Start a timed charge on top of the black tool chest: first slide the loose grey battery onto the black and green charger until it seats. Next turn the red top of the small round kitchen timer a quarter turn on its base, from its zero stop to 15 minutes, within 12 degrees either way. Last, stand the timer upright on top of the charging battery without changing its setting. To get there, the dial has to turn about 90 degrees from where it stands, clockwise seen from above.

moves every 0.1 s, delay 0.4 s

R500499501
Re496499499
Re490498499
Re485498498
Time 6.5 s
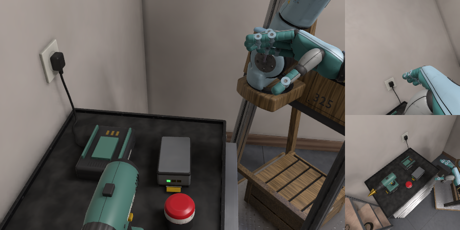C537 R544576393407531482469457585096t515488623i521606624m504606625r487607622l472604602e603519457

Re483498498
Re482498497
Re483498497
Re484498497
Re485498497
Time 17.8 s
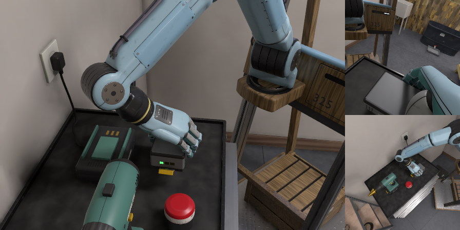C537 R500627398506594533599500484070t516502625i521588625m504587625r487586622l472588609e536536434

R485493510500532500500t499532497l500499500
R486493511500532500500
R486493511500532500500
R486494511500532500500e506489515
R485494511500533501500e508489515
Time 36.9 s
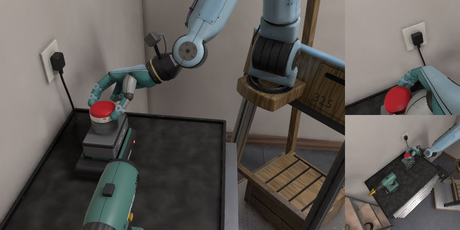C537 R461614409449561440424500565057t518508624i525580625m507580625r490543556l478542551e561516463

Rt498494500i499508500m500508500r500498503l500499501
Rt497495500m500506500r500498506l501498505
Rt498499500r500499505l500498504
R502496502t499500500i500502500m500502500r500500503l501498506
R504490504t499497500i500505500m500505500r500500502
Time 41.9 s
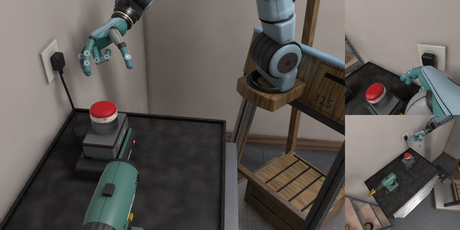C537 R460602438521562424404500474088t515495624i524598625m507598625r490541565l479539559e551516480

hold
hold
hold
hold
hold
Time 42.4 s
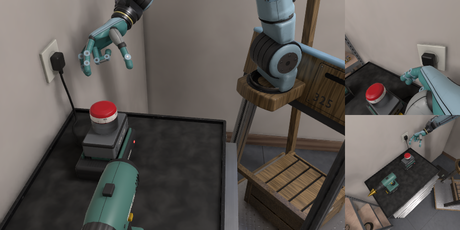C537 R460602438521562424404500474088t515495624i524598625m507598625r490541565l479539559e551516480

done
